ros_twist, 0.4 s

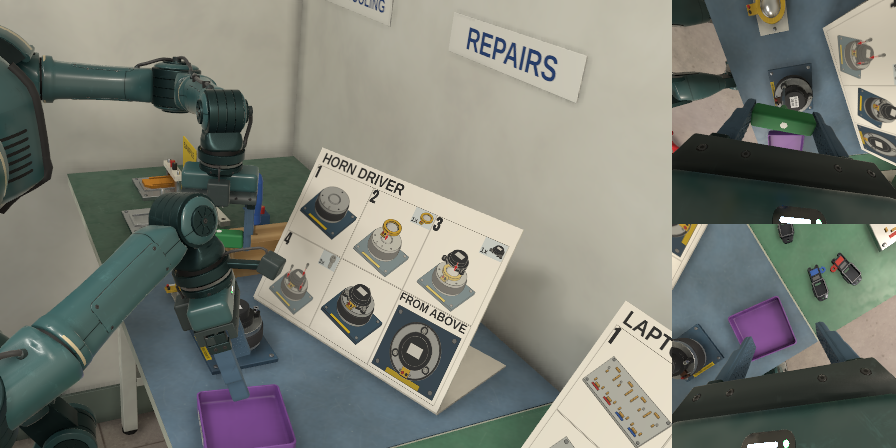R 408 -333 146, 32 -10 -94, -15 -99 5, 85. L 410 -52 182, 0 0 -100, 98 -19 0, 75. Base. Camera 293 -1089 707, 25 87 -42, 97 -24 9

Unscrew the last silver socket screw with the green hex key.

right_twist: {linear: {x: 0.000, y: 0.000, z: 0.000}, angular: {x: 0.00, y: 0.00, z: 0.00}}
right_gripper: {position: 0.085}
left_twist: {linear: {x: -0.002, y: 0.000, z: -0.001}, angular: {x: -0.02, y: 0.00, z: -2.00}}
left_gripper: {position: 0.066}
cmd_vel: {linear: {x: 0.000, y: 0.000}, angular: {z: 0.000}}
